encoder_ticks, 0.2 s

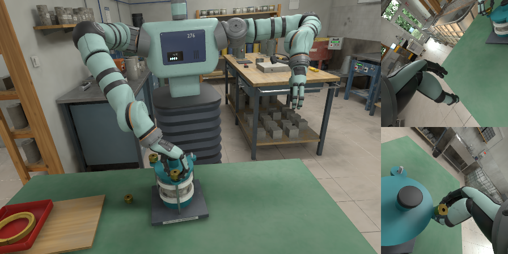R joints 94 37 -128 73 -8 22 99, 541 -111 174, 0 -1 -100, 44 90 -1, 22, tips 12 23 104, 20 57 105, 5 56 104. L joints 40 91 -46 123 85 -57 48, 422 310 302, 0 0 -100, -94 33 0, 56, tips 13 -5 105, 21 -73 106, 6 -73 105. Torso joints 427. Base. Camera 1098 -128 574, -90 11 -42, 16 99 -7
3119,2464,590,2878,1953,2302,3174,22,12,23,104,20,57,105,5,56,104,2506,3079,1530,3450,3017,1402,2594,56,13,-5,105,21,-73,106,6,-73,105,427,0,0,2048

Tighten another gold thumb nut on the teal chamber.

3214,2415,470,3011,2178,1986,3474,7,16,51,93,18,44,101,4,42,99,2505,3079,1530,3448,3018,1404,2590,56,13,-5,105,21,-73,106,6,-73,105,427,0,0,2048
